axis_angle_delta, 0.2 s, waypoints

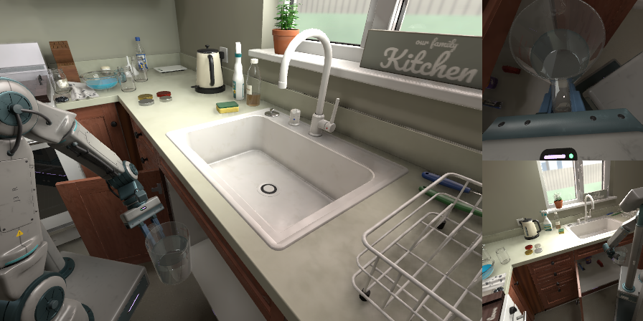R 192 272 717, 52 -30 -80, -49 -87 1, 22. Camera 541 -181 1318, -16 84 -52, 98 19 0

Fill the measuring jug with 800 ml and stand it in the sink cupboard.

position: 0.0 0.0 -4.0; rotation: -0.69 0.66 -0.29 0.1; gripper: 0.0
